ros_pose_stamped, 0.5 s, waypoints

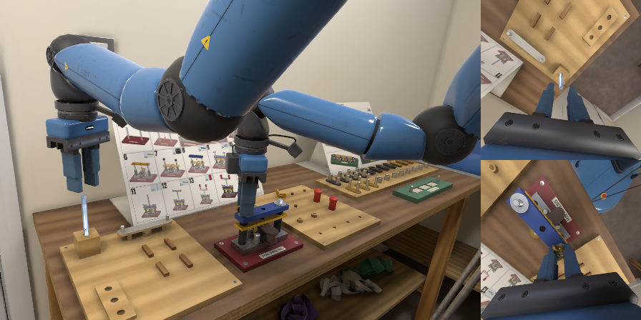R 462 53 914, 1 0 -100, -89 45 -1, 17. L 616 327 965, 0 0 -100, -50 87 0, 28. Base. Camera 2 450 1204, 74 -60 -30, -61 -79 7
right_pose: {position: {x: 0.4622, y: 0.0530, z: 0.9145}, orientation: {x: -0.523, y: 0.852, z: -0.001, w: 0.003}}
right_gripper: {position: 0.0168}
left_pose: {position: {x: 0.6163, y: 0.3266, z: 0.9654}, orientation: {x: 0.259, y: -0.966, z: -0.001, w: 0.001}}
left_gripper: {position: 0.0278}
base: {forward: 0.0000, left: 0.0000, turn_left: 0.000}

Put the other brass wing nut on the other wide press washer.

right_pose: {position: {x: 0.4626, y: 0.0531, z: 0.9165}, orientation: {x: -0.517, y: 0.856, z: -0.001, w: 0.004}}
right_gripper: {position: 0.0318}
left_pose: {position: {x: 0.6163, y: 0.3267, z: 0.9654}, orientation: {x: 0.259, y: -0.966, z: -0.001, w: 0.001}}
base: {forward: -0.0001, left: 0.0001, turn_left: 0.000}
